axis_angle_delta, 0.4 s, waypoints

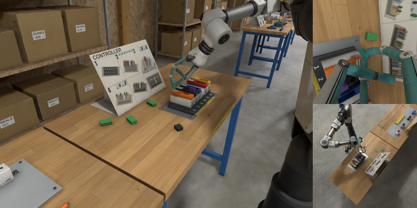R 417 -417 1007, 54 -13 -83, 43 -80 41, 38, tips 0 53 154, 11 4 197, -11 3 197. Base. Camera 288 504 1398, 20 -86 -48, -97 -24 2

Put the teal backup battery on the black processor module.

position: -3.6 -5.4 -0.7; rotation: -0.60 0.24 0.76 28.3; gripper: 2.3; thumb: 0.0 0.0 0.0; index: -1.1 -0.1 -0.3; middle: 1.1 -0.2 -0.4
base: 0.0 0.0 0.0
